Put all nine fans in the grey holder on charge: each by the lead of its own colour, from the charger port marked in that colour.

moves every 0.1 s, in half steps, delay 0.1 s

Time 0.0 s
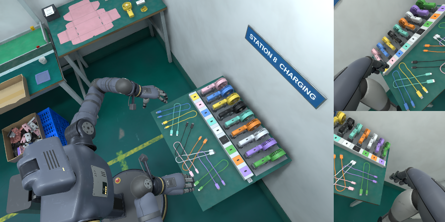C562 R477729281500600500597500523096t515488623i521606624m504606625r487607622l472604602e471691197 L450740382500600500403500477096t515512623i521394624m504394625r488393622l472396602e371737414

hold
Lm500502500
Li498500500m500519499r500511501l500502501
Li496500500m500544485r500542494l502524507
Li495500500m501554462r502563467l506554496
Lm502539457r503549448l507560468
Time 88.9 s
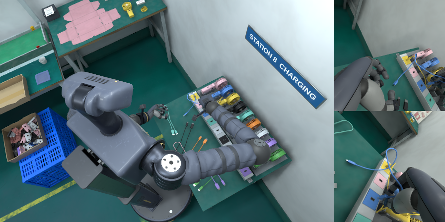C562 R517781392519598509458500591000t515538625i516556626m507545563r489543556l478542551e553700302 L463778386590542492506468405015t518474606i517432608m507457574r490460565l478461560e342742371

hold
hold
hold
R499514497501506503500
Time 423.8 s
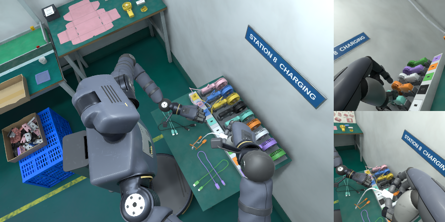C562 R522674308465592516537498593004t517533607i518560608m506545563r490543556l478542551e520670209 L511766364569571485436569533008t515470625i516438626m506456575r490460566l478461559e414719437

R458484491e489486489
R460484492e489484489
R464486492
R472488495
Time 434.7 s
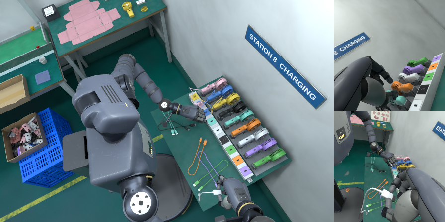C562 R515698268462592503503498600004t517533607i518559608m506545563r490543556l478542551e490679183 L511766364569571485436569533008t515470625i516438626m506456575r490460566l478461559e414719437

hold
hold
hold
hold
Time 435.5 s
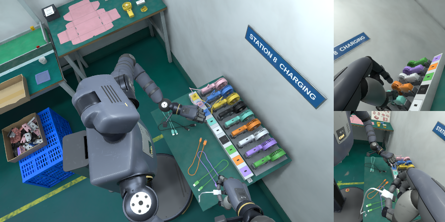C562 R515698268462592503503498600004t517533607i518559608m506545563r490543556l478542551e490679183 L511766364569571485436569533008t515470625i516438626m506456575r490460566l478461559e414719437

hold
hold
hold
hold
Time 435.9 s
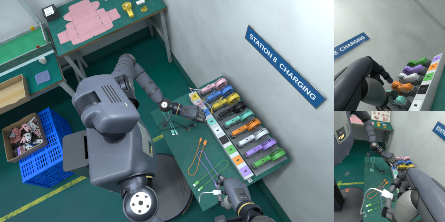C562 R515698268462592503503498600004t517533607i518559608m506545563r490543556l478542551e490679183 L511766364569571485436569533008t515470625i516438626m506456575r490460566l478461559e414719437

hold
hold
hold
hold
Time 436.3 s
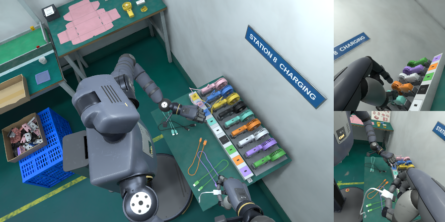C562 R515698268462592503503498600004t517533607i518559608m506545563r490543556l478542551e490679183 L511766364569571485436569533008t515470625i516438626m506456575r490460566l478461559e414719437

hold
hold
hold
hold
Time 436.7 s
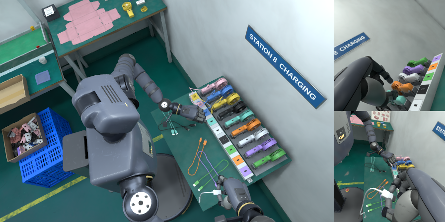C562 R515698268462592503503498600004t517533607i518559608m506545563r490543556l478542551e490679183 L511766364569571485436569533008t515470625i516438626m506456575r490460566l478461559e414719437

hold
R506500518
R512500533
R515498541
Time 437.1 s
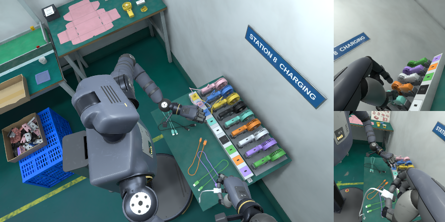C562 R516698270462592503503498600004t517533607i518559608m506545563r490543556l478542551e491679184 L511765364569571485436569534008t515470625i516438626m506456575r490460566l478461559e414719437

R515498541
R513498540
R514498538e536502524
R514498538e535498525
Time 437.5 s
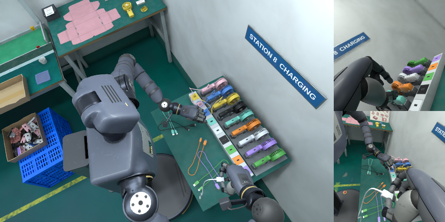C562 R519697279461592503503498600004t517533607i518559608m506545563r490543556l478542551e500681190 L511766364569571485436569533008t515470625i516438626m506456575r490460566l478461559e414719437

R513500540
R513500540
R513500540
R513498540
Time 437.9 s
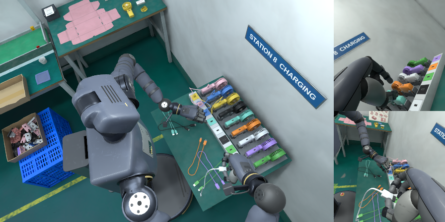C562 R522697288462592503503498600004t517533607i518559608m506545563r490543556l478542551e508682196 L511766364569571485436569533008t515470625i516438626m506456575r490460566l478461559e414719437

R514498538
R514498538t500514493i504483488
R513498540
R513498540
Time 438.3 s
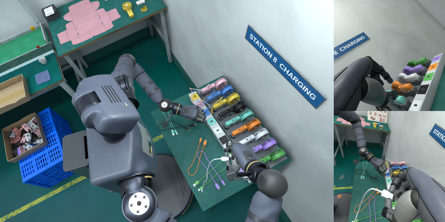C562 R525697297462592503503498600004t517533607i518559608m506545563r490543556l478542551e515682203 L511766364569571485436569533008t515470625i516438626m506456575r490460566l478461559e414719437

R513500540
R513500540
R513498540
R514498538
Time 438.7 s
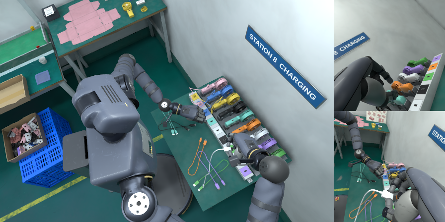C562 R528697306461592503503498600004t516533607i518559608m506545563r490543556l478542551e521683211 L511766364569571485436569533008t515470625i516438626m506456575r490460566l478461559e414719437

R514498538
R513498540e520492534
R513498540e518492534
R514498538e517496533
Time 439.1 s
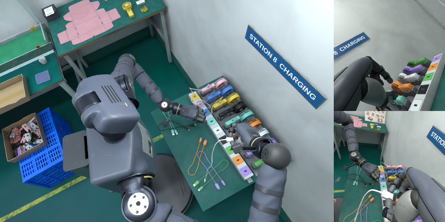C562 R532696315462592503503498600004t516533607i518559608m506545563r490543556l478542551e526682219 L511766364569571485436569533008t515470625i516438626m506456575r490460566l478461559e414719437

R512500533e515498532
R507500520e508496516
R501500507e502500505
Re500502500
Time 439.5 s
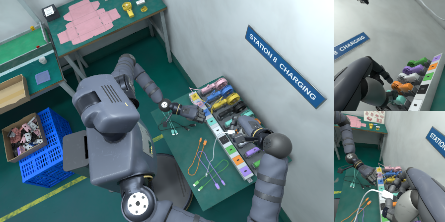C562 R534697321462592503503498600004t516533607i518559608m506545563r490543556l478542551e529681225 L511766364569571485436569533008t515470625i516438626m506456575r490460566l478461559e414719437

hold
hold
hold
hold
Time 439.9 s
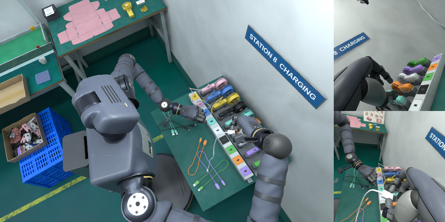C562 R534696321462592503503498600004t516533607i518559608m506545563r490543556l478542551e529681225 L511766364569571485436569533008t515470625i516438626m506456575r490460566l478461559e414719437

Rt502514494
hold
hold
hold
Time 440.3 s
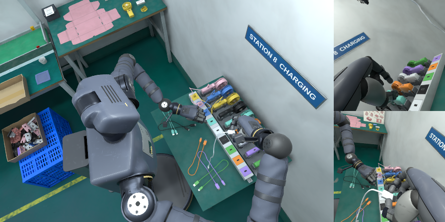C562 R534696321462592503503498600004t516533607i518559608m506545563r490543556l478542551e529681225 L511766364569571485436569533008t515470625i516438626m506456575r490460566l478461559e414719437

hold
hold
hold
hold
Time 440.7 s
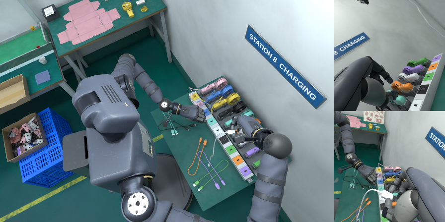C562 R534696321462592503503498600005t516532607i518559608m506545563r490543556l478542551e529681225 L511766364569571485436569533008t515470625i516438626m506456575r490460566l478461559e414719437

hold
hold
Rt502515493
hold
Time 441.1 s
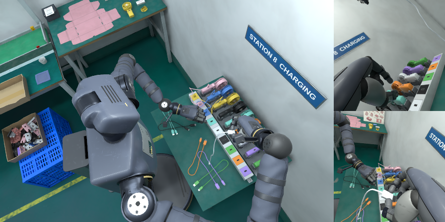C562 R534696321462592503503498600005t516532607i518559608m506545563r490543556l478542551e529681225 L511766364569571485436569533008t515470625i516438626m506456575r490460566l478461559e414719437

hold
hold
hold
hold
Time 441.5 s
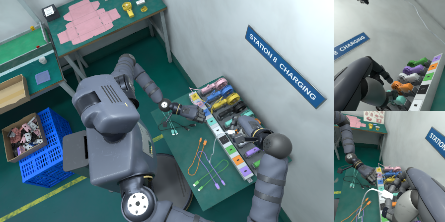C562 R534696321462592503503498600005t517532607i518559608m506545563r490543556l478542551e529681225 L511766364569571485436569533008t515470625i516438626m506456575r490460566l478461559e414719437

hold
hold
hold
hold
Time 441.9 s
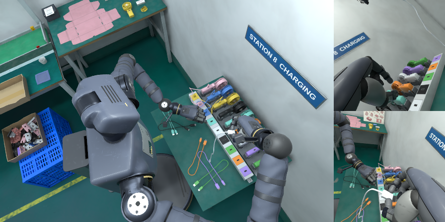C562 R534696321462592503503498600005t517532607i518559608m506545563r490543556l478542551e529681225 L511766364569571485436569533008t515470625i516438626m506456575r490460566l478461559e414719437

hold
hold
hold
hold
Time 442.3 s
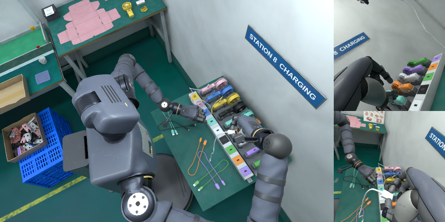C562 R534696321462592503503498600005t517532607i518559608m506545563r490543556l478542551e529681225 L511766364569571485436569533008t515470625i516438626m506456575r490460566l478461559e414719437

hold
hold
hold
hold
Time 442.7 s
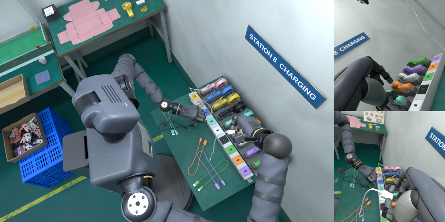C562 R534696321462592503503498600005t517532607i518559608m506545563r490543556l478542551e529681225 L511766364569571485436569533008t515470625i516438626m506456575r490460566l478461559e414719437

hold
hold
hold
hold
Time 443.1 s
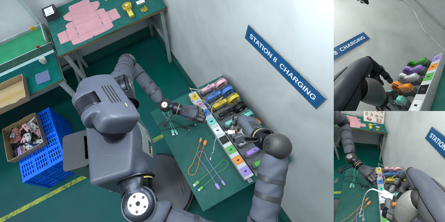C562 R534696321462592503503498600005t517532607i518559608m506545563r490543556l478542551e529681225 L511766364569571485436569533008t515470625i516438626m506456575r490460566l478461559e414719437

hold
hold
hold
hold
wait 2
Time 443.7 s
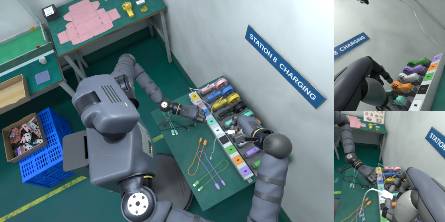C562 R534696321462592503503498600005t517532607i518559608m506545563r490543556l478542551e529681225 L511766364569571485436569533008t515470625i516438626m506456575r490460566l478461559e414719437

R498502510t503515493i504485489 L488494523
R495504522 L475490550
R494506530 L468488567
R493510532 L463488573
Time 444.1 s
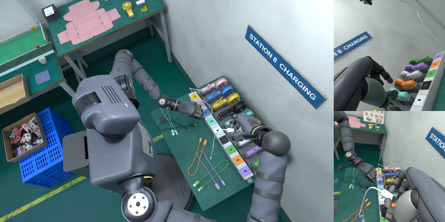C562 R533697324462592503503498600005t518532607i518559608m506545563r490543556l478542551e530681227 L508764371569571485436569533008t515470625i516438626m506456575r490460566l478461559e412713440

R495516528 L464486571
R494518524 L469488565
R495520522 L473490554
R494522524 L478492543
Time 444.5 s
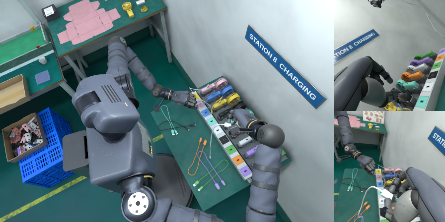C562 R532700330462592503503498600005t519532607i518559608m506545563r490543556l478542551e532683231 L500761386569571485436569534008t515470625i516438626m506456575r490460566l478461559e408695445

R495524522 L487496527
R496526520
R496528516
R495528513
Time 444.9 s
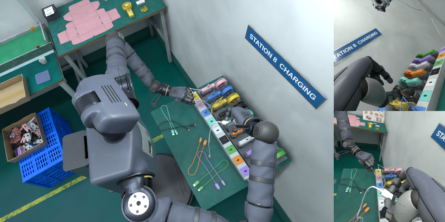C562 R531706335462592503503498600005t519532607i518559608m506545563r490543556l478542551e532685235 L498760391569571485436569533008t515470625i516438626m506456575r490460566l478461559e408688446

R491534516501502503500e499512502
R486540522502506505500
R478550528501508507500t500516492
R472558530501510507500
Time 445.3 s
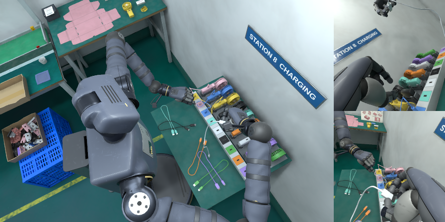C562 R528714339459591505506498600005t518532607i518559608m506545563r490543556l478542551e532688236 L498760391569571485436569533008t515470625i516438626m506456575r490460566l478461559e408688446

R471562529502512510500
R467562527504514512500
R464562524504514512500
R462560523504514512500
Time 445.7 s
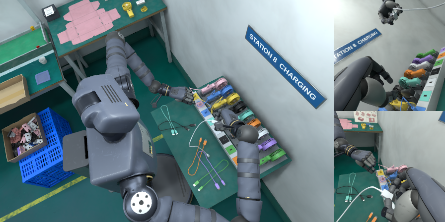C562 R521728345453587510515497599005t518532607i518559608m506545563r490543556l478542551e531697238 L498760391569571485436569533008t515470625i516438626m506456575r490460566l478461559e408688446

R462560523504516512500e490532502
R462562523502516512500
R464562519502514512500
R462562519502512512500
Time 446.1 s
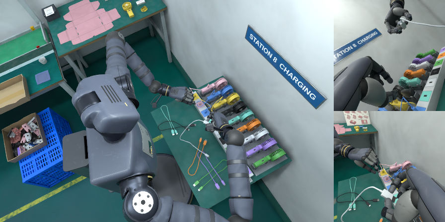C562 R513741351446583517527497596005t518532607i518559608m506545563r490543556l478542551e529704239 L498760391569571485436569533008t515470625i516438626m506456575r490460566l478461559e408688446

R464560518502510510500
R470554515502508505500
R481532509501504503500
hold
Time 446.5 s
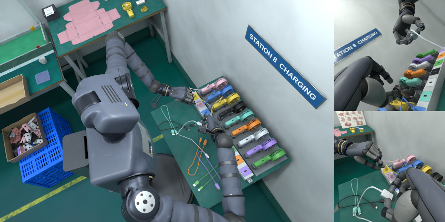C562 R505753354442579522533498594005t518532607i518559608m506545563r490543556l478542551e526713240 L498760391569571485436569533008t515470625i516438626m506456575r490460566l478461559e408688446

hold
R501500498
hold
hold
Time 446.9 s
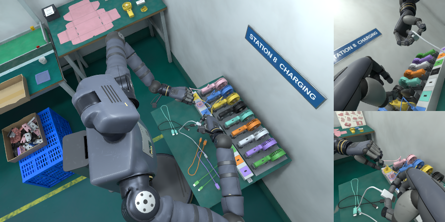C562 R505753355442579522533498594005t518532607i518559608m506545563r490543556l478542551e525714241 L498760391569571485436569533008t515470625i516438626m506456575r490460566l478461559e408688446

hold
hold
hold
hold
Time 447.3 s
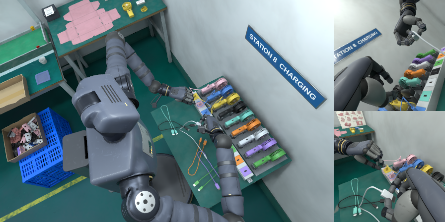C562 R505753355442579522533498594005t518532607i518559608m506545563r490543556l478542551e525714241 L498760391569571485436569533008t515470625i516438626m506456575r490460566l478461559e408688446

hold
hold
hold
hold
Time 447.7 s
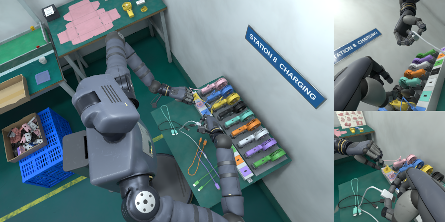C562 R505753355442579522533498594005t518532607i518559608m506545563r490543556l478542551e525714241 L498760391569571485436569533008t515470625i516438626m506456575r490460566l478461559e408688446

hold
hold
R502516494502502501500 L504502469504504500500
R506532485504504502500 L509504437509508499500
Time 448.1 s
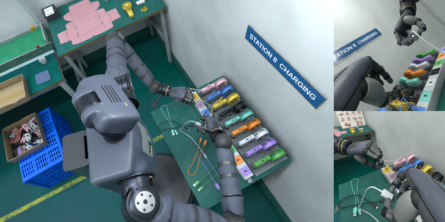C562 R505754355442579522533498594005t518532607i518559608m506545563r490543556l478542551e525714241 L498761390569571485436569534008t515470625i516438626m506456575r490460566l478461559e408688446

R509546473510510506500 L510504413515512500500
R512552466517516511500 L509502402519514501500
R513556460522518514500 L506500396522516500500e515572480
R511554457524520515500 L507500395522518498500e527576477
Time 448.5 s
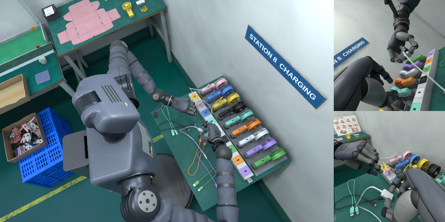C562 R507764349440572534542491590005t518532607i518559608m506545563r490543556l478542551e519721233 L500762371567573487439564547008t515470625i516438626m506456575r490460566l478461559e408701444

R511554457524522515500 L510502398522520498500e541578474
R513552460524522515500 L513506401522520500500e557574472
R512550462524522515500 L517512414522518500500
R509544463525520513500 L519518428517514501500
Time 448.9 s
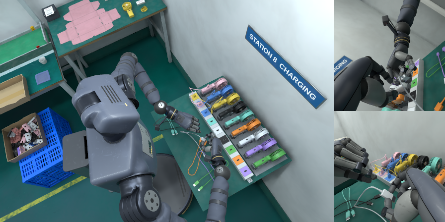C562 R510775341440557556557481580005t518532607i518559608m506545563r490543556l478542551e503733222 L503763349566575490448555565008t515470625i516438626m506456575r490460566l478461559e417718438

R503536467523520512500 L523524451511508500500
R499526471521518513500 L522526472
R496514483512512507500 L514518488
hold
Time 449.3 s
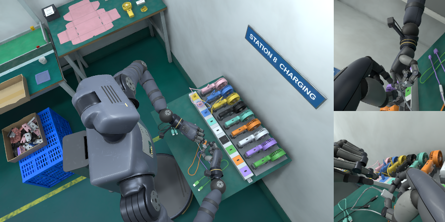C562 R511781334445541572570476567005t518532607i518559608m506545563r490543556l478542551e483744219 L507768339565576492451550571008t515470625i516438626m506456575r490460566l478461559e428728432

hold
hold
R500500500 L498510490498502504500
L494520478499504508500
